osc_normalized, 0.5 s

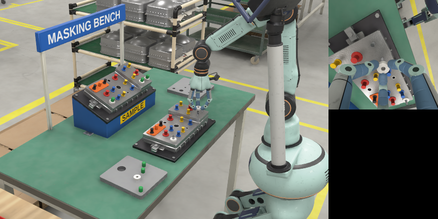R 286 85 121, -1 0 -100, -55 83 1, 21, tips 0 -18 146, 16 9 147, -16 9 147. Base. Camera -379 1573 949, 43 -77 -46, -86 -51 4

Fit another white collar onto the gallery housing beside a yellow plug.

[0.005, -0.006, -0.011, 0.000, 0.000, 0.000, 0.92, 0.000, 0.000, 0.000, -0.007, 0.006, -0.004, 0.000, 0.000, 0.000, 0.000, 0.000, 0.000]
